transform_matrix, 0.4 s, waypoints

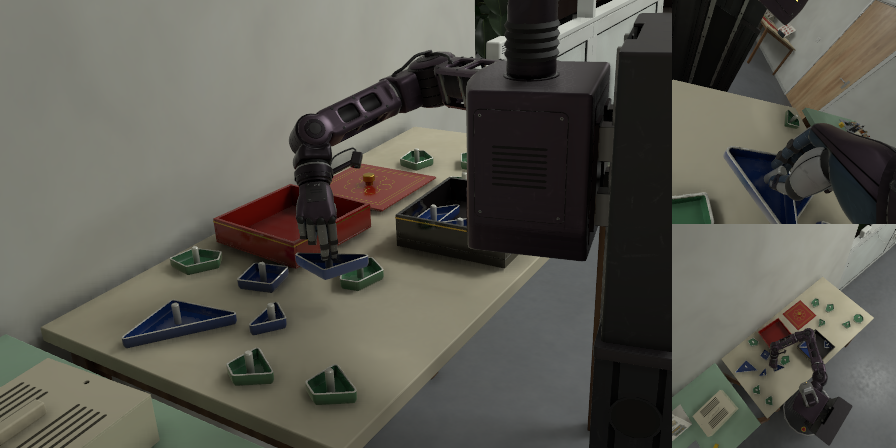R 397 -87 99, -2 6 -100, -46 89 6, 5, tips 13 29 105, 20 47 106, 6 48 106, -8 34 50, -18 34 45. Base. Camera -145 999 673, 40 -83 -40, -91 -40 -8
matrix: -0.888 -0.460 -0.025 0.397 -0.461 0.886 0.056 -0.087 -0.004 0.061 -0.998 0.099; gripper: 0.005; thumb: 0.013 0.029 0.105; index: 0.020 0.047 0.106; middle: 0.006 0.048 0.106; ring: -0.008 0.034 0.050; little: -0.018 0.034 0.045
base: 0.000 0.000 0.000

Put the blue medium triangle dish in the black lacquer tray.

matrix: -1.000 -0.010 0.003 0.440 -0.010 0.998 0.057 -0.154 -0.004 0.057 -0.998 0.108; gripper: 0.000; thumb: 0.014 0.037 0.103; index: 0.019 0.043 0.105; middle: 0.005 0.043 0.104; ring: -0.008 0.035 0.050; little: -0.018 0.033 0.046
